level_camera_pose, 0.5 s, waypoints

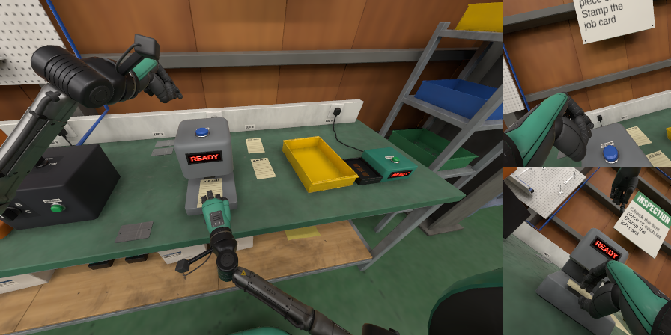R -136 477 362, -25 59 76, -19 -81 56, 13, tips 15 33 124, 24 60 126, 6 61 125, -10 40 66, -22 39 60. L -187 153 456, 34 75 57, 26 50 -82, 0, tips 21 -44 80, 17 -47 124, 6 -44 74, -10 -40 67, -22 -39 60. Camera 532, 1 65 76, 100 -1 0
R466619341475559576481419556013t500500500i500500500m500500500r500500500l500500500 L453538364534575557526550418000t500500500i500500500m500500500r500500500l500500500

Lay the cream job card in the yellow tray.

R466619341473558577481419555005t500504500i500494500m500496500l500500499 L453538364534575557527550418000i500499501r500501500l500500501
